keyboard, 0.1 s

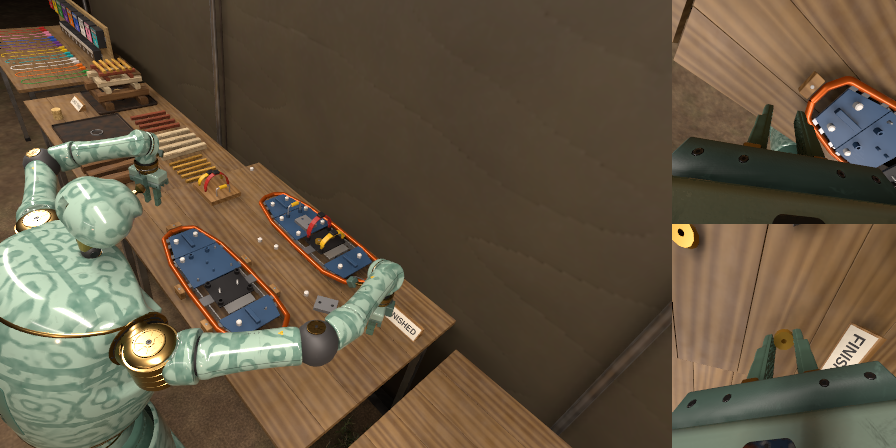R 222 958 747, 0 100 0, 28 0 96, 24. L -501 877 1127, -1 100 0, 93 1 -36, 29. Base. Camera 1829, 8 62 78, 99 -12 0

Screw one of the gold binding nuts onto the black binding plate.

R> a20 r6 w7 q4 x24
